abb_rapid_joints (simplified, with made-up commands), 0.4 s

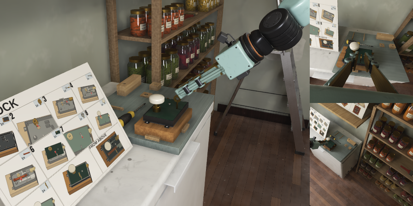R joints -42 40 98 90 -30 119, 883 535 159, 76 1 -64, 1 -100 0, 26. Torso joints 49. Camera 592 1430 559, 37 -82 -43, -91 -41 0
MoveAbsJ [-41.8,39.7,98.4,90.0,-30.1,119.5], v10, fine, tool0;
g_MoveTo 25.6;
Set_torso [49.0];

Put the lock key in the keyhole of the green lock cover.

MoveAbsJ [-43.5,33.6,99.2,100.7,-31.9,108.8], v300, fine, tool0;
g_MoveTo 53.8;
